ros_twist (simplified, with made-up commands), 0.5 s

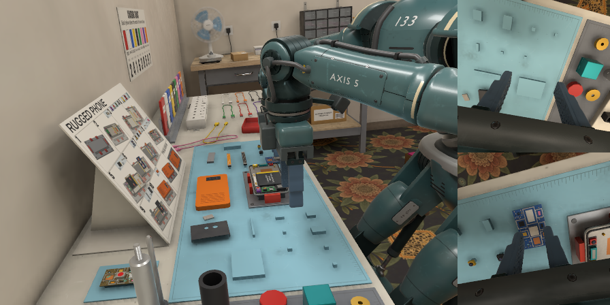R 362 -154 37, -1 1 -100, 0 100 1, 28. L 401 284 134, 0 0 -100, 0 100 0, 62. Base. Camera 497 817 408, 0 -94 -35, -100 3 -9

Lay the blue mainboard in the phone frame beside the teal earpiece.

right_twist: {linear: {x: -0.001, y: 0.000, z: -0.024}, angular: {x: -0.01, y: -0.02, z: 0.00}}
right_gripper: {position: 0.028}
left_twist: {linear: {x: 0.000, y: 0.000, z: 0.000}, angular: {x: 0.00, y: 0.00, z: 0.00}}
left_gripper: {position: 0.062}
cmd_vel: {linear: {x: 0.000, y: 0.000}, angular: {z: 0.000}}
